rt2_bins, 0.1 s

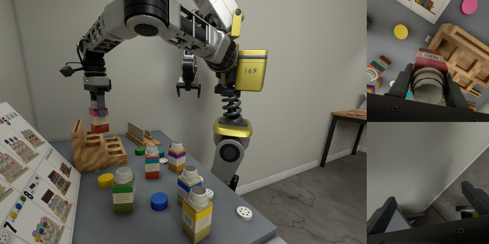R 254 -164 252, 12 -64 -76, -98 -19 0, 110. L 429 375 221, -1 0 -100, 88 -47 -1, 47. Base. Camera -21 835 344, 28 -93 -25, -95 -30 4

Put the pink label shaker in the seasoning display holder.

0 128 128 128 128 128 128 0 143 117 125 128 128 121 168 128 128 128
